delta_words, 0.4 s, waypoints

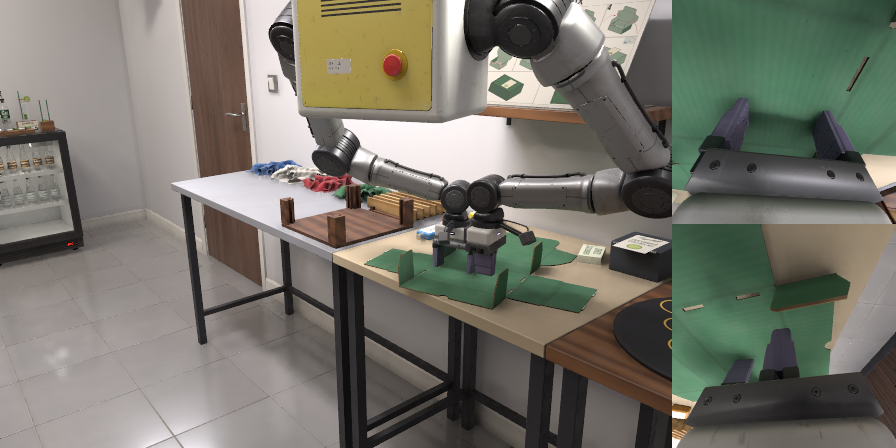R 315 480 1200, 0 100 0, -62 0 -78, 0. L 278 525 1351, -3 100 -3, -78 0 62, 80. Base. Camera 540, -1 29 96, 100 4 0

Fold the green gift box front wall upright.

R left 2 down 6 near 3 open 1 L left 6 down 11 near 5 tipnear 1 tipleft 1 open 1 B500500500
